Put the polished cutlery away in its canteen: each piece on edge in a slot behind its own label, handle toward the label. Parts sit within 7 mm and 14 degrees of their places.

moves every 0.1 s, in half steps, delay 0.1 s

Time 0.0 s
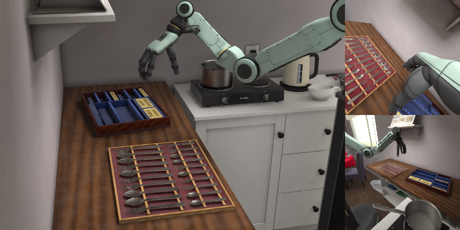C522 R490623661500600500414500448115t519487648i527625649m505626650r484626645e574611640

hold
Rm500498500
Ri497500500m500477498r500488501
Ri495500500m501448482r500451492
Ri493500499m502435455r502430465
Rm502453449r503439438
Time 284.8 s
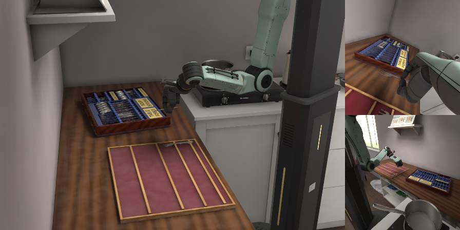C522 R491661667474596507480488597000t522545628i525567630m508554577r486550569e587633676

R435464580499502506500
R437466580
R435468580499502506500
R435470580497502506500
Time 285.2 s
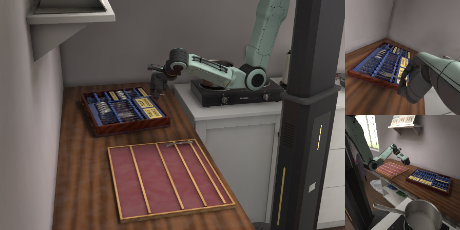C522 R477653684471596506481489598000t522545628i525567630m508554577r486550569e579631678

R435472582
R433474581499502506500
R433476581499502506500
R433476581499502506500
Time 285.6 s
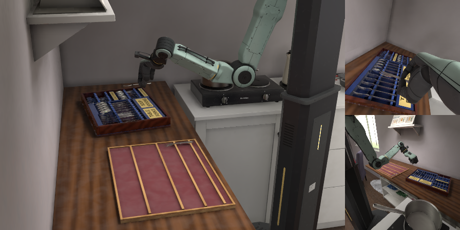C522 R462647702468595504483490598000t522545628i525567630m508554577r486550569e568628682

R433478581497502506500
R435480582
R435482584499502506500
R433484583499502506500
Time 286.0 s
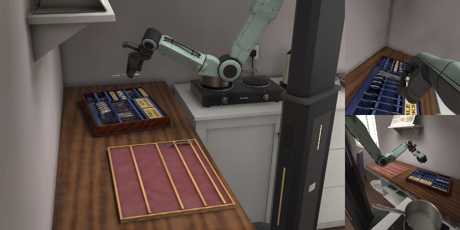C522 R448643720466594503484491598000t522545628i525567630m508554577r486550569e555622688

R433486583497502506500
R433488583497502506500
R433490583499502506500
R433490583499502506500
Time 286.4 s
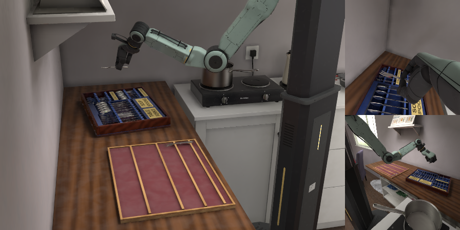C522 R433640739463593502485492599000t522545628i525567630m508554577r486550569e542613696

R433492581497502506500
R433494581497502506500
R440496574
R447496567500500504500
